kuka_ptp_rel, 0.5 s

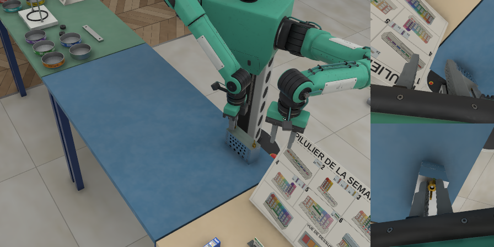R joints 128 -14 -127 99 -47 47 170, 434 145 93, 0 0 -100, -100 -3 0, 12. L joints 116 51 -101 83 105 -101 -145, 633 377 296, 0 -1 -100, 6 -100 1, 41. Torso joints 553. Camera 1559 563 1187, -64 -36 -68, -50 87 1

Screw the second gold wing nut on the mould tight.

R: PTP_REL {A1 0.04, A2 0.07, A3 0.17, A4 0.32, A5 -0.69, A6 -0.24, A7 -0.99}
R: GRIP(40.8)
L: PTP_REL {A1 0.01, A2 0.08, A3 0.00, A4 0.04, A5 0.00, A6 0.01, A7 -0.03}
